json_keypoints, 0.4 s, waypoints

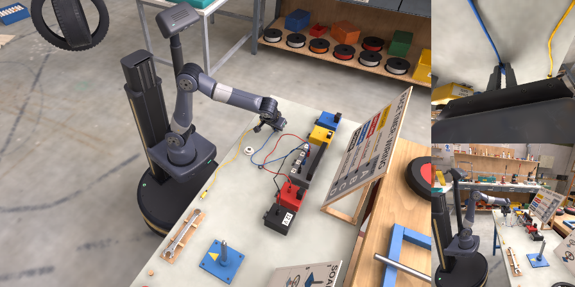R 435 296 22, -2 45 -89, -100 -8 -2, 12. Base. Camera 969 -606 1059, -49 46 -74, 72 70 -4
{"arm": {"points": [437.5, 242.2, 128.9, 450.9, 297.4, 22.0, 418.9, 294.7, 21.4]}, "base": [0.0, 0.0, 0.000]}

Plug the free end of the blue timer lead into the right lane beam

{"arm": {"points": [413.0, 293.1, 194.0, 459.2, 314.7, 85.0, 440.4, 312.2, 78.4]}}
